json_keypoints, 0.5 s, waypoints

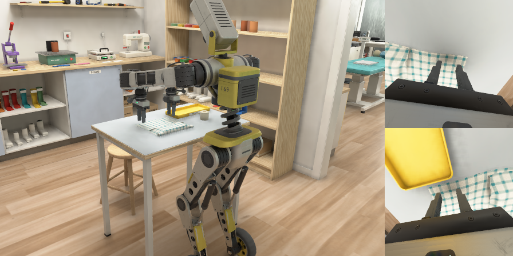R 517 -72 43, -1 0 -100, -100 1 1, 35. L 523 141 42, -1 0 -100, 100 -2 -1, 35. Base. Camera -1001 1110 651, 70 -63 -34, -66 -75 3
{"right": {"points": [518.2, -72.0, 162.7, 544.9, -72.0, 42.4, 489.6, -71.2, 42.9]}, "left": {"points": [524.3, 141.5, 162.5, 550.9, 140.8, 42.2, 495.6, 141.7, 42.7]}, "base": [0.0, 0.0, 0.000]}

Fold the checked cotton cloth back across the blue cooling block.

{"right": {"points": [576.7, -73.3, 164.9, 604.1, -73.4, 44.9, 548.8, -72.6, 45.0]}, "left": {"points": [579.3, 140.4, 164.4, 606.4, 139.9, 44.3, 551.2, 140.7, 44.5]}}
